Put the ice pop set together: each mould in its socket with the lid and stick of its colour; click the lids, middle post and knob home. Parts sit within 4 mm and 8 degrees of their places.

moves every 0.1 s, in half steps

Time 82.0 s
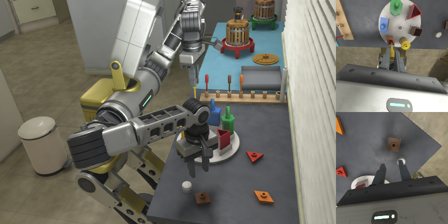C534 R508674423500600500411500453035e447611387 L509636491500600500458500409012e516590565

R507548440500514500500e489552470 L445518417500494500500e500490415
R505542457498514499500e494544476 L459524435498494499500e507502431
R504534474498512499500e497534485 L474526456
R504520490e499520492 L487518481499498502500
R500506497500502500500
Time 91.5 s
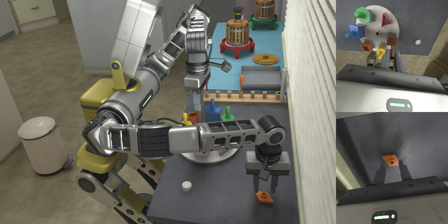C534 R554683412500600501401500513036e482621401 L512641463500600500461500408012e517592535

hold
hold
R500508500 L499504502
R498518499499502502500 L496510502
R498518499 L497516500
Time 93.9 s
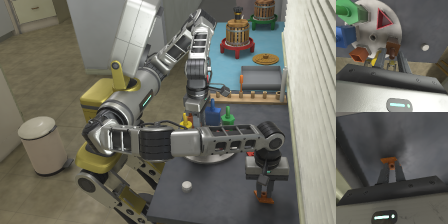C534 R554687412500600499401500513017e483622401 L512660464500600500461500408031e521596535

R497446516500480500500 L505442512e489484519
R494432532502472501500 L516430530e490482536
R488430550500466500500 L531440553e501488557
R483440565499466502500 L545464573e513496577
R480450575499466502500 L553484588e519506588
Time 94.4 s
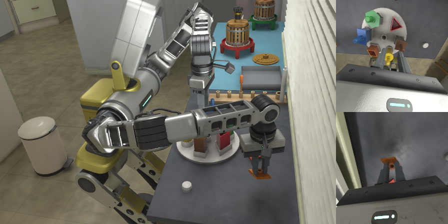C534 R551671422501600499401500487017e481615404 L518646474500600500461500408031e521593547

R477460581502466501500 L555494593e516514591
R473466583502466501500 L555498593e512520590
R470470583500466500500 L553500591e509524587
R466474585500466500500 L555504593e506528585
R465480583500466500500 L555506593e503532582
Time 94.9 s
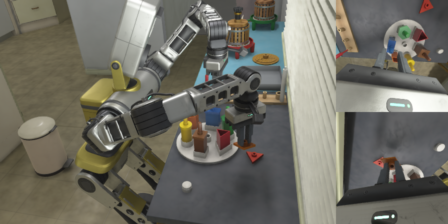C534 R544662444501600499410500456017e481608409 L533645500500600499461500408031e524599571

R463484582500466500500 L555508593e500534577
R459484581502468501500 L553510591e495536573
R456486581502468501500 L553512591e492540567
R453492578500466500500 L555512590e490540563
R450494579500466500500 L555514590e490540557
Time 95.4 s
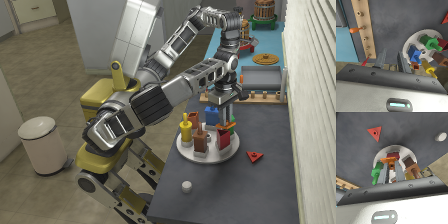C534 R532658467501600499428500430017e481604415 L547648525500600499461500408031e523610591

R447494576499466502500 L553518591e488542553
R446498575499466502500 L553522591e486542549
R444502573502466501500 L553526588e487542542
R441506571502466501500 L544530575e490536533
R440512569500466500500 L531532553
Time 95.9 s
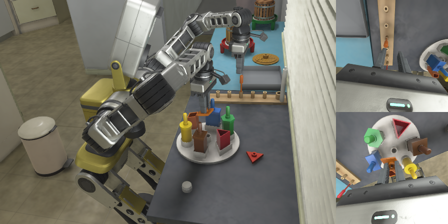C534 R517658487501600499454499411017e483600424 L561655548500600500461500408031e519621603

R446516559500470500500 L518526531
R462522541502472501500e507500522
R479520521502480501500
R491510508
R499502502500498500500
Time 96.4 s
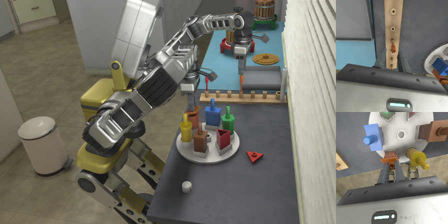C534 R508662497501600499474500403017e485600429 L563658552500600500461500408031e519624605

hold
hold
R500506497 L500514497
R498512499502500501500 L498528496
R500514500 L500540497
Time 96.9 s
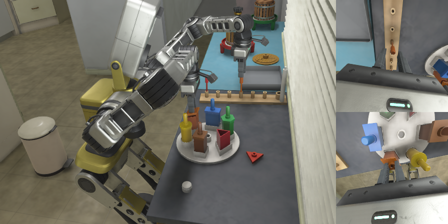C534 R508664496501600500474500403017e485600429 L563662552500600500461500408031e519625606

R500514500 L500544500
R500514500 L500534500
R500516500 L500518500500500500478
R501522498
R501532498500500500500
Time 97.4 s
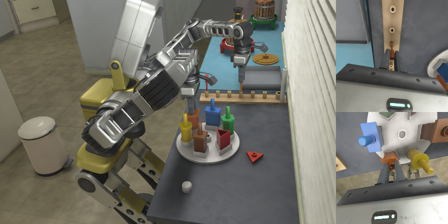C534 R508666496501600500474500403017e486601428 L563668551501600500461500408013e519627607

R501532498
hold
L502502501499500502497
L502500501499500502497
L503500500502498501505
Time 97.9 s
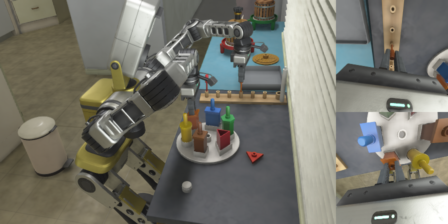C534 R508666496501600500474501403017e486601428 L563668552500600500461500408012e519628607

hold
L501502498500500500500
hold
hold
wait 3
L504502501
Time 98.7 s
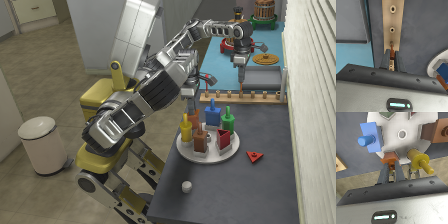C534 R508666496501600500474501403017e486602428 L563668551500600500462500408012e519627607

hold
hold
hold
R501516498 L502480501
R501504498499500502519 L502452501e499478492
R501500498 L501424498e499462483
